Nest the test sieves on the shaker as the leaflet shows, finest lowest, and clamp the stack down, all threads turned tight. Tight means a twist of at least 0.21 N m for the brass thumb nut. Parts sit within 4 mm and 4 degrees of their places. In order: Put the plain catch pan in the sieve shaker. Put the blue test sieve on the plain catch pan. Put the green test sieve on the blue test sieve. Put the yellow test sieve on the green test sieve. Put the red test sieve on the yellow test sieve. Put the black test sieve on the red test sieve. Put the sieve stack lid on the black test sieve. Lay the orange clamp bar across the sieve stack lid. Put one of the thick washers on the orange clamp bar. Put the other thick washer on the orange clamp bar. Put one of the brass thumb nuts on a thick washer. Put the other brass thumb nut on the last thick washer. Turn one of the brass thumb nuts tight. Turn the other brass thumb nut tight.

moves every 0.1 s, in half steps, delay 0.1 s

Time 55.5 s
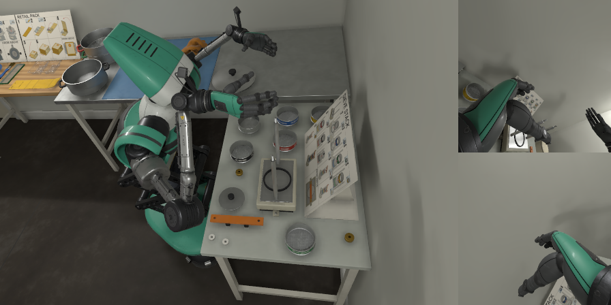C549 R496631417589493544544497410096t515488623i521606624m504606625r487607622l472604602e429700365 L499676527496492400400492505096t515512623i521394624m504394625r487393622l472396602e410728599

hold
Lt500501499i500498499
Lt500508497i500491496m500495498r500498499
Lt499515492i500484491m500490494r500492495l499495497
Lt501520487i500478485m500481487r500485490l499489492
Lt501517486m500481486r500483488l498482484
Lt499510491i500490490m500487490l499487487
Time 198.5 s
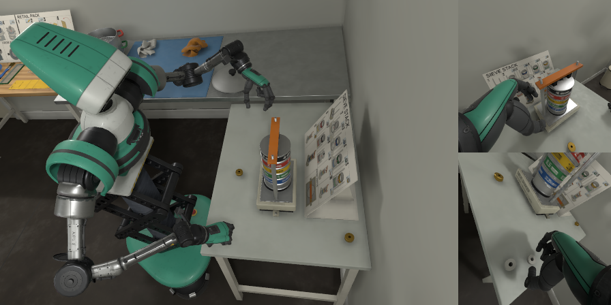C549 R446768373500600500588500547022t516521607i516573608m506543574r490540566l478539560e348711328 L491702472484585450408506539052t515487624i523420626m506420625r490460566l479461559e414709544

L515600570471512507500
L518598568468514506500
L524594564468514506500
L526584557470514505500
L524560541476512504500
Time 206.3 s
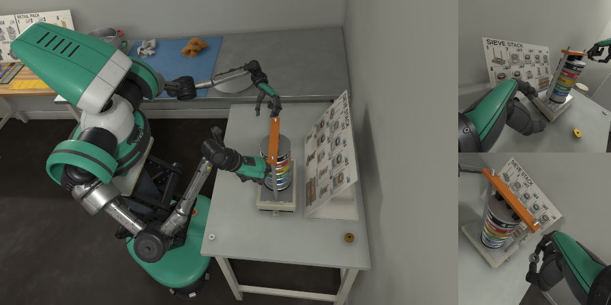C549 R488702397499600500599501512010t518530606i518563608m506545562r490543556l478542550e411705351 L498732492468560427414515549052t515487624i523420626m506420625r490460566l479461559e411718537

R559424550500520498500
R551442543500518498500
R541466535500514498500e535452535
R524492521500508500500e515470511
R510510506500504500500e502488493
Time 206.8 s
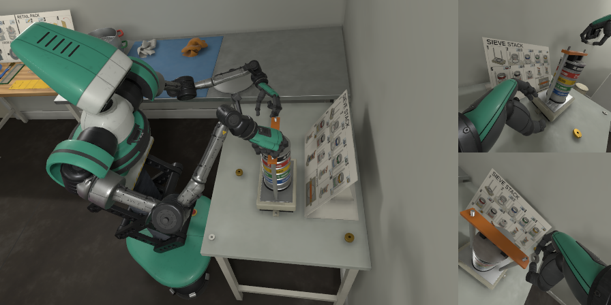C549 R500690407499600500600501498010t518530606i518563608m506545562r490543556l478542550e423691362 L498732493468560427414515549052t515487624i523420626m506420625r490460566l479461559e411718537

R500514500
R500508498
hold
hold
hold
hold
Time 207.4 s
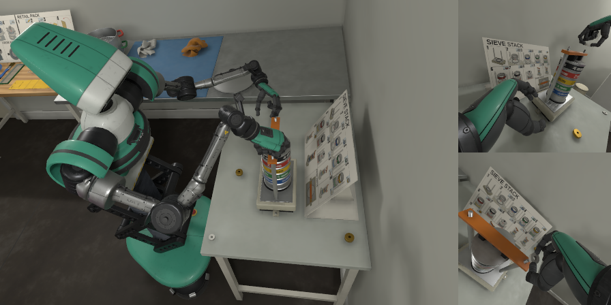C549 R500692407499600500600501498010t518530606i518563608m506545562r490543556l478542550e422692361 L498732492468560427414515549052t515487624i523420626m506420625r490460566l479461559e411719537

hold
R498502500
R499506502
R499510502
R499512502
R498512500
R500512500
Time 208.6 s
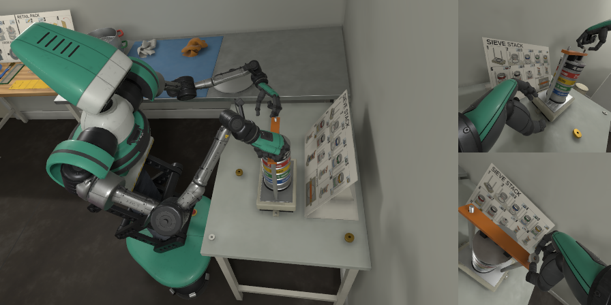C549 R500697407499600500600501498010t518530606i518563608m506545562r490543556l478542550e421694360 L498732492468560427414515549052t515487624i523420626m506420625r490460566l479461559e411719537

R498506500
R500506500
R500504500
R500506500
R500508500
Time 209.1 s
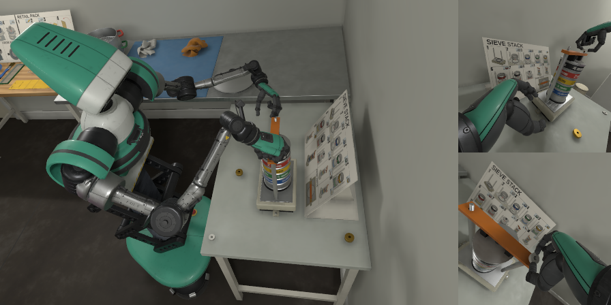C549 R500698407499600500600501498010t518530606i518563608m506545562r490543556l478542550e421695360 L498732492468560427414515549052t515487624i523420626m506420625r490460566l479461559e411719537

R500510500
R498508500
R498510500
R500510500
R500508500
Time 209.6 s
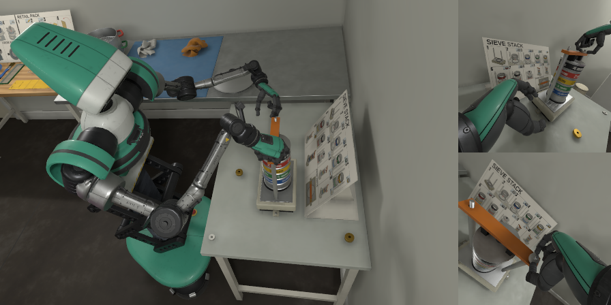C549 R500700407500600500600500498010t518530606i518563607m506545562r490543556l478542550e420697360 L498732492468560427414515549052t515487624i523420626m506420625r490460566l479461559e411719537

R500498500
hold
Rt499503499
hold
hold
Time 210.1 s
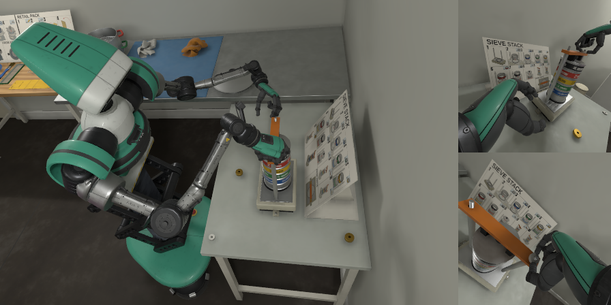C549 R500700407499600500600501498009t517530607i518563607m506545562r490543556l478542550e420696360 L498732492468560427414515549052t515487624i523420626m506420625r490460566l479461559e411719537

hold
Rt500501499i500497499
R500498498t501500500i500499500
R500496498t500499500i500501500
Rt500498500i500502500
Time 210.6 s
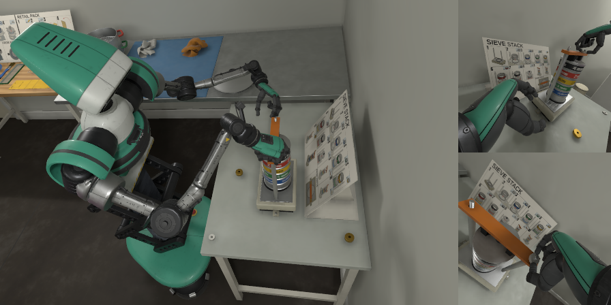C549 R500700407499600500600501498011t517529607i518564608m506545562r490543556l478542550e420696360 L498732492468560427414515549052t515487624i523420626m506420625r490460566l479461559e411719537

R500496500t499497500i500502500
R498492500t500497500i500503500
R498478500t499494501i499507500m500499504r500498504l500498503
R496464499500498500500t500495500m500498507l500499503
R483460490500490500500m500499508r500498507l501498506
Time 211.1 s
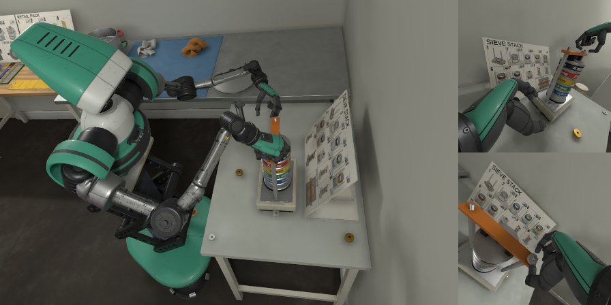C549 R500696407499600500600501498020t516523607i517571608m506544566r490541558l478541553e421694360 L498732492468560427414515549052t515487624i523420626m506420625r490460566l479461559e411719537

R464472478500478500500t500499499m500500507l501499503
R437504462500464500500t500499500i500501500m500500505r500499504
R420536451500456500500t500499500r500500502l500500502
R414560449500452500500r500500502
R415570453500452502500r500500502
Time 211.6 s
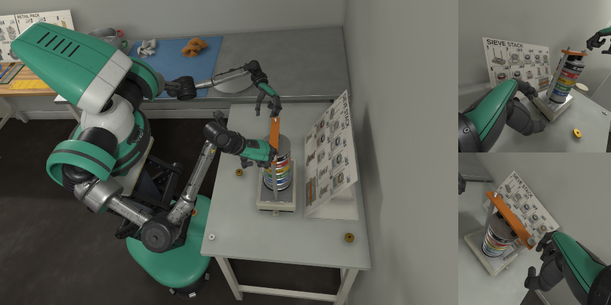C549 R485699398501600500596499527022t517521607i517573608m506543574r490540564l478540557e410702347 L498732492468560427414515549052t515487624i523420626m506420625r490460566l479461559e411719537

R418578460500456502500r500500502l500500502
R424584465500460502500
R429590470502462501500
R432594473500466502500
R435596477500468502500
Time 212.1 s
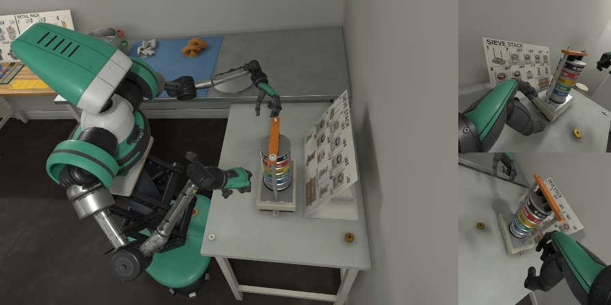C549 R466720390501600500581499558023t517521607i517573608m506543574r490540566l478540559e385712334 L498732492468560427414515549052t515487624i523420626m506420625r490460566l479461559e411719537

R435596477500468502500
R435594477500468502500
R435594477500468500500
R435596479500468500500
R435596479500468502500
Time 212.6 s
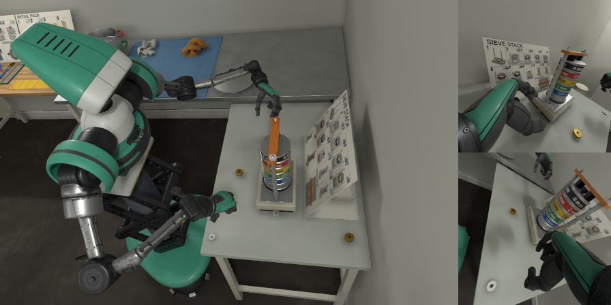C549 R450744385501600500562500578023t517521607i517573608m506543574r490540566l478540559e363712328 L498732492468560427414515549052t515487624i523420626m506420625r490460566l479461559e411719537

R437592478500470502500
R441586477500472500500
R450574481500474500500
R459560485500480500500
R471542491500486500500
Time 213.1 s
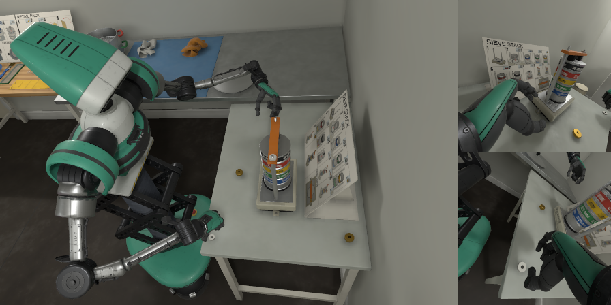C549 R436765380500600500542500591023t517521607i517573608m506543574r490540566l478540559e351709326 L498732492468560427414515549052t515487624i523420626m506420625r490460566l479461559e411719537

R482526492500492500500
R493512496
R498504499500498502500
R498500500
hold
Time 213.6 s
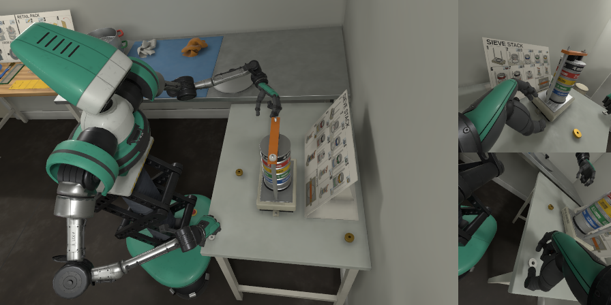C549 R434768379500600500538500592023t517521607i517573608m506543574r490540566l478540559e350708326 L498732492468560427414515549052t515487624i523420626m506420625r490460566l479461559e411719537

hold
hold
R512512497
R521522493500500498500
R519528493
R510524498
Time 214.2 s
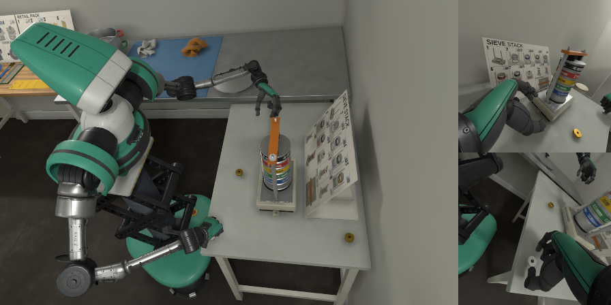C549 R436772378500600500538500592023t517521607i517573608m506543574r490540566l478540559e352711327 L498732492468560427414515549052t515487624i523420626m506420625r490460566l479461559e411719537

R504514499
hold
R500500500
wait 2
R500500500
R500502500
R500504500
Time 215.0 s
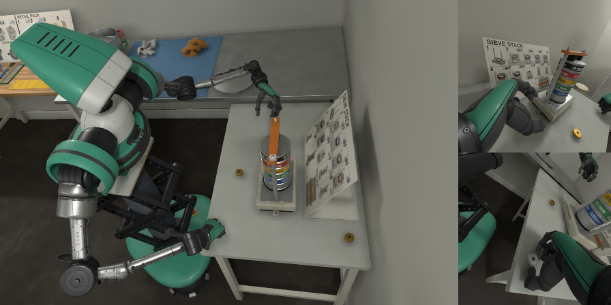C549 R437774378501600500538500592023t517521607i517573608m506543574r490540566l478540559e352712328 L498732492468560427414515549052t515487624i523420626m506420625r490460566l479461559e411719537

R500506498
R500506498
R498506500
R498506500
R500506500
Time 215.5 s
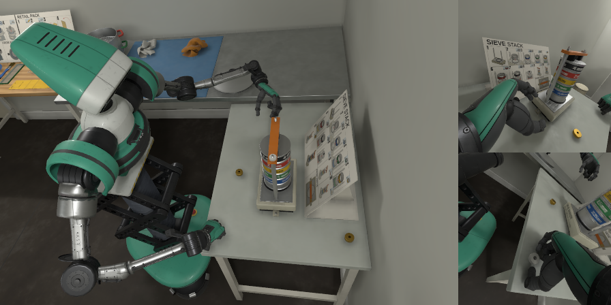C549 R437776378501600500538500592022t517521607i517573608m506543574r490540566l478540559e352713328 L498732492468560427414515549052t515487624i523420626m506420625r490460566l479461559e411719537

R500506500
R500498500
Ri499501501
hold
hold
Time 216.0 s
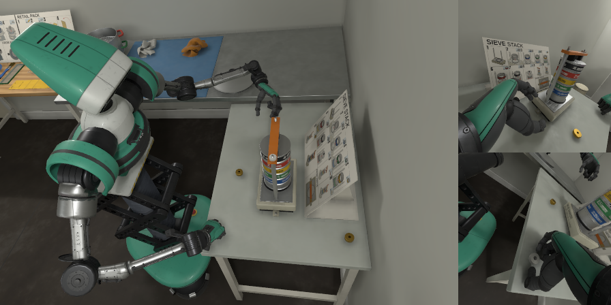C549 R437775378501600500538500592023t517521607i516573608m506543574r490540566l478540559e352713328 L498732492468560427414515549052t515487624i523420626m506420625r490460566l479461559e411719537

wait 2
Rt501506500i501495500
hold
Ri501495500
Ri501495500
Ri500495500
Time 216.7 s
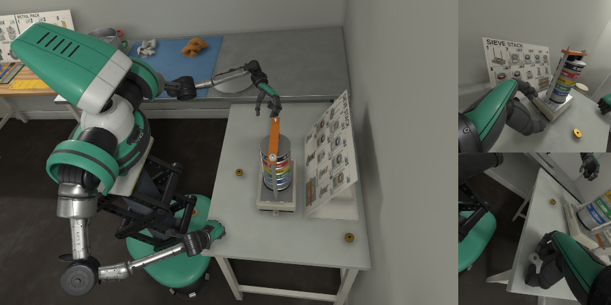C549 R437775378501600500538500592014t518527607i518567608m506543574r490540566l478540559e352713328 L498732492468560427414515549052t515487624i523420626m506420625r490460566l479461559e411719537

Rt500501500i500495500
Rt500503500i500495500
R500502500t499500499i500499499
Rt500502498i501497498m500500499r500500499
Rt500504497i501496497m500500497r500500497l501500497
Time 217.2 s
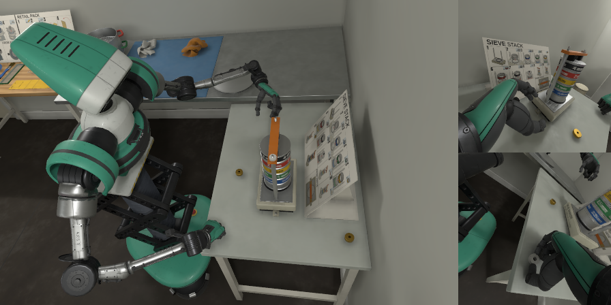C549 R437776378501600500538500592012t517527606i518563607m506543574r490540566l478540559e352713328 L498732492468560427414515549052t515487624i523420626m506420625r490460566l479461559e411719537

Rt501504498
R500502500t501504499i501495498m500500497r500500497
Rt500503499m500500497r500500497l501501498
R500504500m500500497l501501498
Rm500500497r500500497l500500498
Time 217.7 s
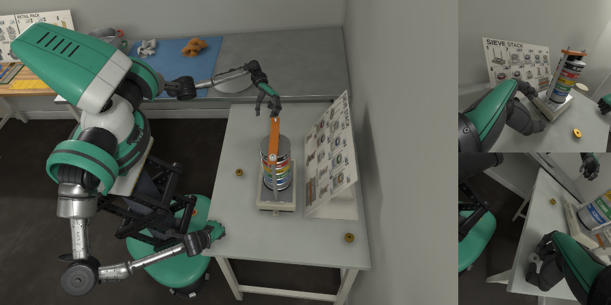C549 R437776378501600500538500592009t518529606i518563607m506543569r490540561l479540555e352713329 L498732492468560427414515549052t515487624i523420626m506420625r490460566l479461559e411719537

R498502500m500500497r500500497l500500498
hold
Rm500500497r500501497l500501498
hold
hold
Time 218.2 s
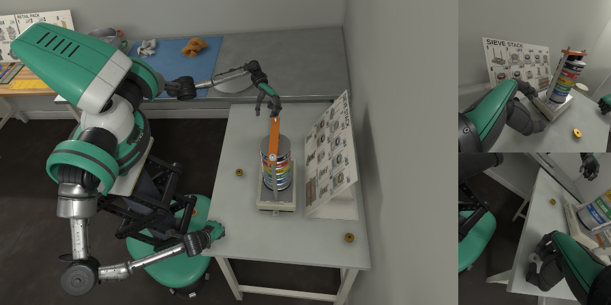C549 R437776378501600500538500592009t518529606i518563607m506544564r490541557l478541552e352713328 L498732492468560427414515549052t515487624i523420626m506420625r490460566l479461559e411719537

R500490500i500494499m500501499r500501499l500501499
R500480500
R502472500
R500470502500502500500i501494497m500501499r499501499
R506464507500504500500
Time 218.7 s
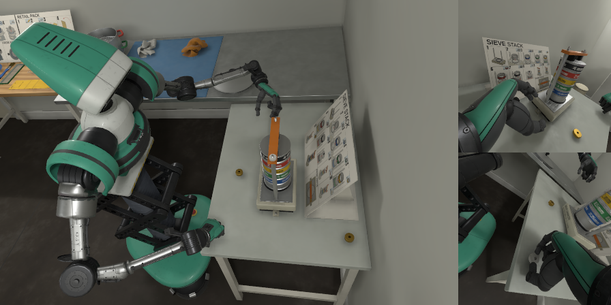C549 R437771378501600500539500592010t518529606i518563608m506545563r490542556l478542551e352711327 L498732492468560427414515549052t515487624i523420626m506420625r490460566l479461559e411719537

R511458512500506502500
R525442527500514500500
R537424543500522500500
R546410553500526500500
R550406556500528500500
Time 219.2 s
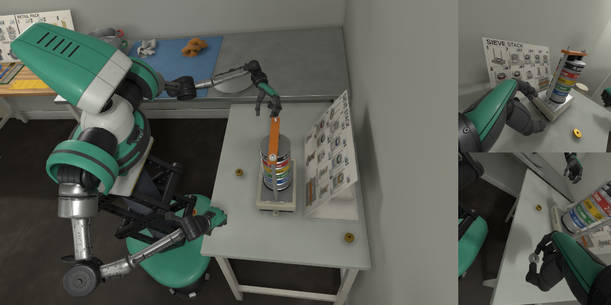C549 R444755386500600500551500586010t518529606i518563608m506545562r490542556l478542551e358712328 L498732492468560427414515549052t515487624i523420626m506420625r490460566l479461559e411719537

R550404556500530500500
R550404556500530500500
R551404558500530500500
R551406558500530500500
R556408561500530500500
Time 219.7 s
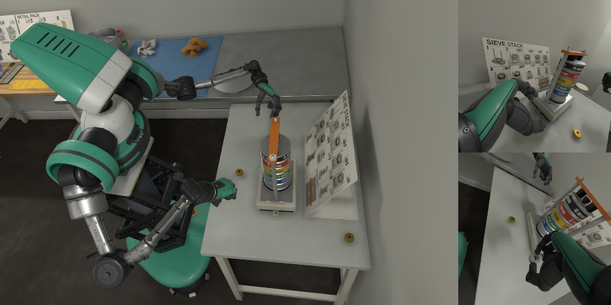C549 R457731400500600500571500570010t518529606i518563608m506545562r490542556l478542551e379717336 L498732492468560427414515549052t515487624i523420626m506420625r490460566l479461559e411719537

R558414562500532500500
R565420567500532498500
R568428570500532498500
R573434573500534498500
R575440574500534500500
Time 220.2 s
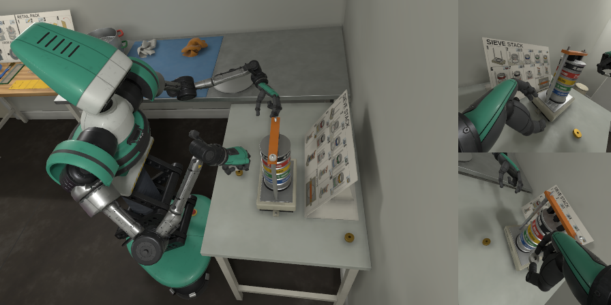C549 R474712416500600500588500548010t518529606i518563608m506545562r490542556l478542551e406712352 L498732492468560427414515549052t515487624i523420626m506420625r490460566l479461559e411719537

R578444576502534500500
R578446576501534498500e577426572
R578446576500534498500e571400557
R579444574500534498500e563386557
R579446572501534498500e549398577
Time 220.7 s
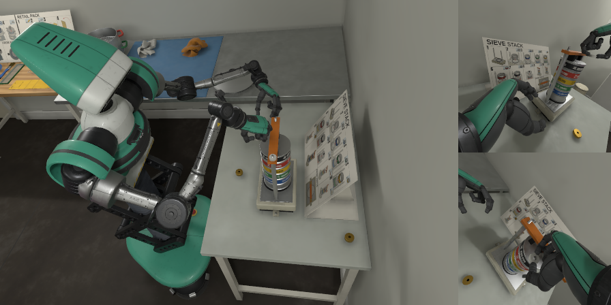C549 R493698435499600500598501520010t518529606i518563608m506545562r490542556l478542551e426691370 L498732492468560427414515549052t515487624i523420626m506420625r490460566l479461559e411718537

R575450571501532498500e535406586
R564468561501528498500e523416577
R550486546501522498500e514426556
R530506524501514498500e505460530
R514516509e502486508
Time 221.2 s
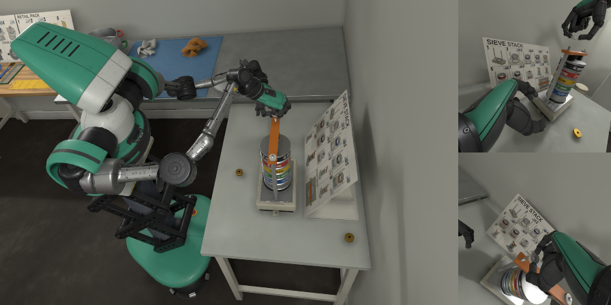C549 R507691449500600499600500498010t518529606i518563608m506545562r490542556l478542551e431672387 L498732493468560427414515549052t515487624i523420626m506420625r490460566l479461559e411719537

R504516499e500500492
R501510498e502496491
hold
hold
hold
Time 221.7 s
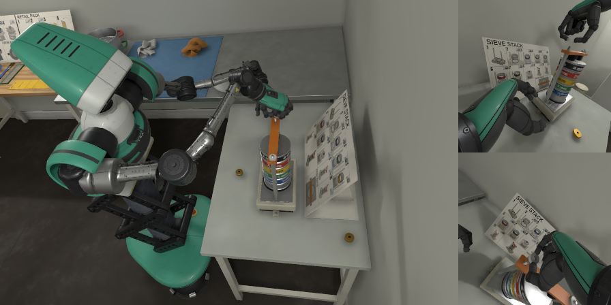C549 R508693449500600500600500498010t518529606i518563608m506545562r490542556l478542551e431671386 L498732492468560427414515549052t515487624i523420626m506420625r490460566l479461559e411719537

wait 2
R498502499
R494504501e501496496
R492506502e500494492
R491506504e500492492
R492508502500500502500e501492494
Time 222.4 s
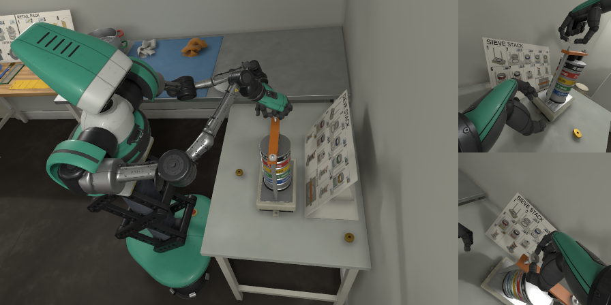C549 R507694449500600500600500498010t518529606i518563608m506545562r490542556l478542551e431670384 L498732492468560427414515549052t515487624i523420626m506420625r490460566l479461559e411718537

R496508501e501490496
R498506500e501490496
R498506500e501490496
R500506500e501490496
R500506500e499492494
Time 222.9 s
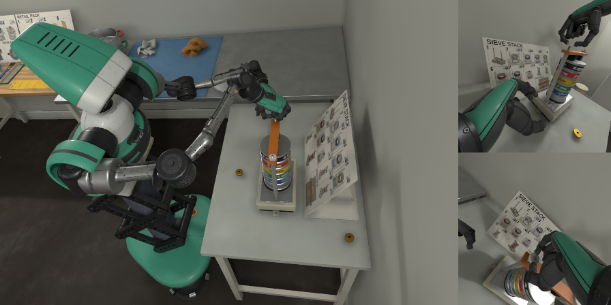C549 R506696449499600500600501498010t518529606i518563608m506545562r490542556l478542551e431668383 L498732492468560427414515549052t515487624i523420626m506420625r490460566l479461559e411719537

R500504500e499490496
R500504500e499490496
R500506500e499490496
R500508498e501492496
R498508500e501492498
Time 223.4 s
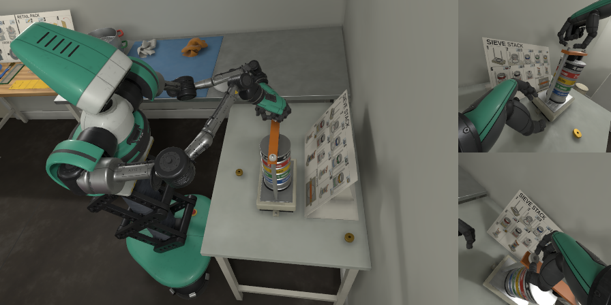C549 R506698449499600500600501498010t518529606i518563608m506545562r490542556l478542551e431665382 L498732492468560427414515549052t515487624i523420626m506420625r490460566l479461559e411718537

R498510500e499494494
R498510500e499494496
R500510498
R500508498
hold
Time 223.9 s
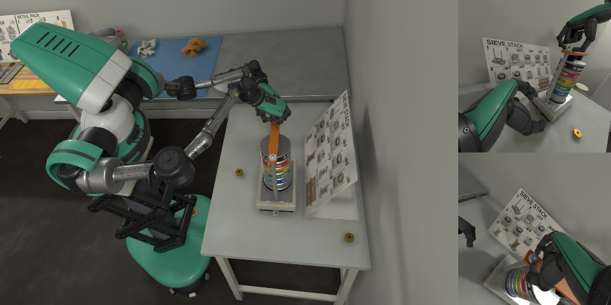C549 R506700450500600500600500498010t518529606i518563608m506545562r490542556l478542551e431665381 L498732492468560427414515549052t515487624i523420626m506420625r490460566l479461559e411718537

R500500500
hold
hold
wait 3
R500498498t500501500i501496499 L489508488508492500500t500498500i500501500m500501500
Rt500501500i500499500 L477518473519484502500t501492500i500504500m500503500r500500499l500500499
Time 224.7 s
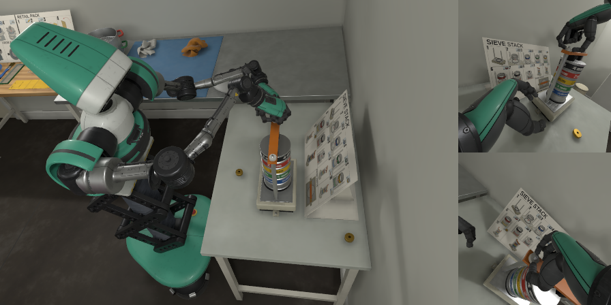C549 R506700450500600500600500498010t518529606i518563608m506545562r490542556l478542551e431665381 L498732492469560427414515549052t515487624i523420626m506420625r490460566l479461559e410719537

R500496498t500499500i500501500 L460530454530474503500t500498500i500502500m500502500r499500500l501500500
R500496500t500498500i500502500 L451536440538468503500t500493499i500504499m500504499r500500499
R500494500t500497499i500502499 L442542430542464502500t500502500i500499500m499500500r500500501l500500501
R500492500t500497500i500502500 L441544426544462502500m500499500e443502518
R500480500t499494501i499506500m500499503r500499502l500499502 L441544426544462502500e462512497
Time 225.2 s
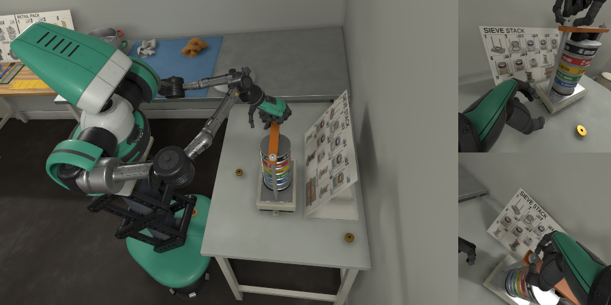C549 R506699449499600500600501498014t518527606i518566607m506545562r490542556l478542551e431664381 L487742480484580442404502529044t515482624i523423625m506423625r490460566l479461559e393720544

R500466498t499495500i499506500m500498507r500499504l500499503 L443544425544462502500t500502500e481526474
R496452482502500500500m500498507l501498505 L443546425544460502500
R491454463506498499500m500499507r500499506l500499503 L445546427544460502500
R487474429514496499500m500500505 L448546428544462502500
R480498400520496499500r500499505l500500502 L450544430542464504500r500500499
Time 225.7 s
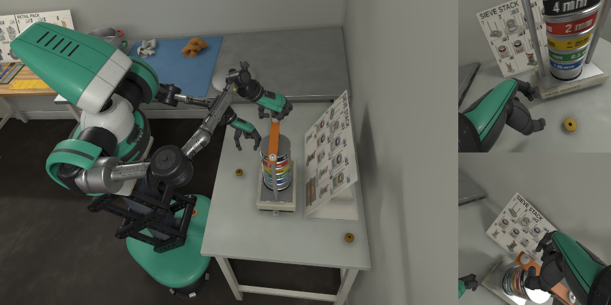C549 R505690445500600503600500499021t517521606i517572608m506543571r490541562l478540556e430662373 L473754463498596472400496495048t515485624i523422626m506421625r490460567l478461560e391730532

R478514382523496501500m500501502r500500502e463540365 L456540437538468503500
R475516380523494501500r500500502e450538370 L465532449532474503500
R476516384524494498500l501500501e438540379 L476522467523482503500
R476516384524494498500e428542390 L485512481515488503500
R476520384525494500500l500500501e423538403 L491508490
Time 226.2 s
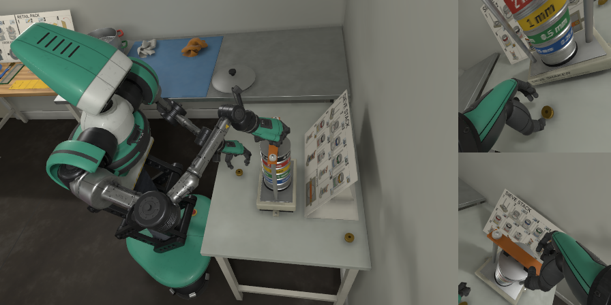C549 R500693417502597523600497503022t517521606i517572608m506544574r490540566l478540558e416672342 L464761451500600498404500471048t515485624i523422626m506421625r490460566l478461560e395736514

R476524384525494500500
R477534388529494499500l500499501 L500502498502500500500
R477548395533494498500 L500500500
R477568405536492497500
R478582415539490499500
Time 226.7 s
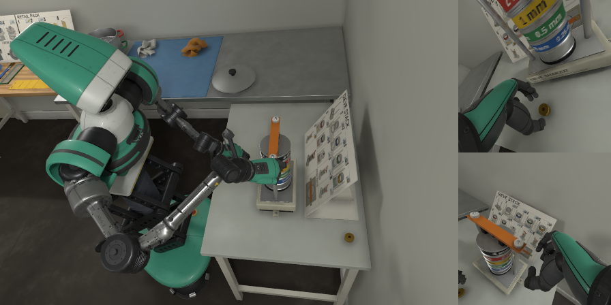C549 R493702391502589546600494507022t517521606i517572608m506544574r490540566l478539559e394682324 L463762450500600500405500470048t515485624i523422626m506421625r490460566l478461560e395737513

R478594427541490498500
R480598435542492496500
R480598443540492497500
R482590449536492497500
R487566464526494498500e489542513
